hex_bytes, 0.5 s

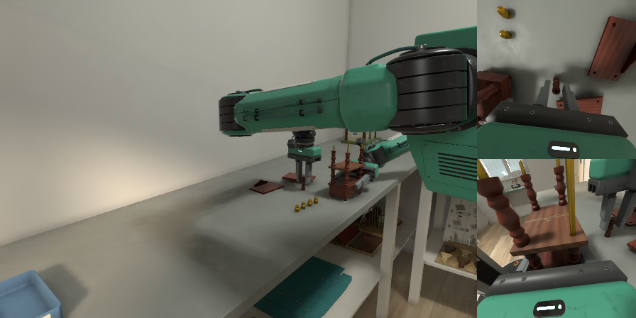R 354 327 985, -72 26 -64, -66 0 75, 72. L 224 331 1050, -1 100 0, -66 0 75, 26. Base. Camera 371, -1 23 97, 100 3 0

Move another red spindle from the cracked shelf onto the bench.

8008008008008008007077CE7A42C5800800800C33800800800
